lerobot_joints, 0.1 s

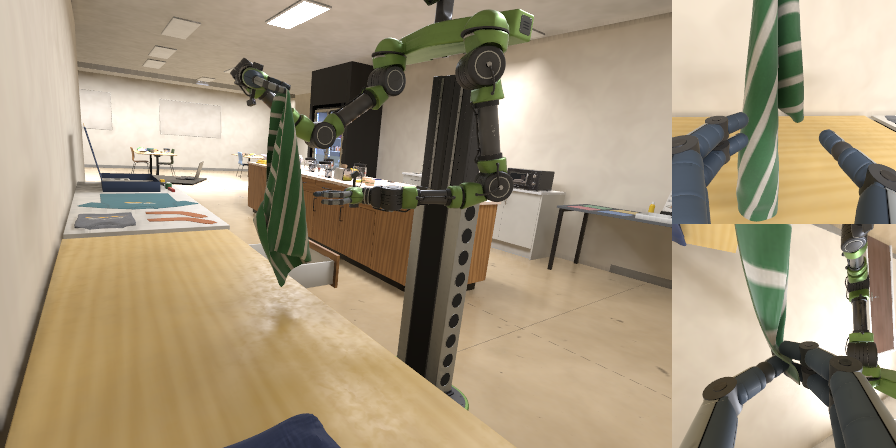R joints 4 46 82 75 -91 -152, 629 -39 1456, -46 84 -29, -88 -48 0, 0, tips 0 -2 141, 12 4 144, -12 5 145. L joints -31 -22 107 95 -23 -5, 485 -21 1140, 97 -24 -5, -24 -97 0, 70, tips 0 44 145, 12 -43 146, -12 -43 146. Torso joints 835. Base. Camera 1131 1012 1309, -56 -81 -21, -83 55 7
{"right_j1.pos": 4.0, "right_j2.pos": 45.6, "right_j3.pos": 82.4, "right_j4.pos": 74.5, "right_j5.pos": -91.1, "right_j6.pos": -152.5, "right_grip.pos": 0, "right_thumb_x.pos": 0.0, "right_thumb_y.pos": -2.2, "right_thumb_z.pos": 141.4, "right_index_x.pos": 11.5, "right_index_y.pos": 4.1, "right_index_z.pos": 144.0, "right_middle_x.pos": -11.5, "right_middle_y.pos": 5.3, "right_middle_z.pos": 144.5, "left_j1.pos": -30.6, "left_j2.pos": -21.6, "left_j3.pos": 107.3, "left_j4.pos": 95.2, "left_j5.pos": -23.4, "left_j6.pos": -4.8, "left_grip.pos": 56, "left_thumb_x.pos": 0.0, "left_thumb_y.pos": 44.2, "left_thumb_z.pos": 145.4, "left_index_x.pos": 11.5, "left_index_y.pos": -43.1, "left_index_z.pos": 146.4, "left_middle_x.pos": -11.5, "left_middle_y.pos": -43.3, "left_middle_z.pos": 146.3, "t1.pos": 834.9, "forward.pos": 0.0, "left.pos": 0.0, "turn_left.pos": 0.0}

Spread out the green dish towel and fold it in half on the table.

{"right_j1.pos": 4.0, "right_j2.pos": 45.5, "right_j3.pos": 82.8, "right_j4.pos": 74.6, "right_j5.pos": -91.2, "right_j6.pos": -152.3, "right_grip.pos": 0, "right_thumb_x.pos": 0.0, "right_thumb_y.pos": 15.4, "right_thumb_z.pos": 130.4, "right_index_x.pos": 11.5, "right_index_y.pos": -11.5, "right_index_z.pos": 135.6, "right_middle_x.pos": -11.5, "right_middle_y.pos": -10.9, "right_middle_z.pos": 136.1, "left_j1.pos": -42.1, "left_j2.pos": -16.4, "left_j3.pos": 102.5, "left_j4.pos": 107.0, "left_j5.pos": -7.7, "left_j6.pos": -16.1, "left_grip.pos": 57, "left_thumb_x.pos": 0.0, "left_thumb_y.pos": 45.3, "left_thumb_z.pos": 145.4, "left_index_x.pos": 11.5, "left_index_y.pos": -43.9, "left_index_z.pos": 146.4, "left_middle_x.pos": -11.5, "left_middle_y.pos": -43.9, "left_middle_z.pos": 146.3, "t1.pos": 835.0, "forward.pos": 0.0, "left.pos": -0.1, "turn_left.pos": 0.0}
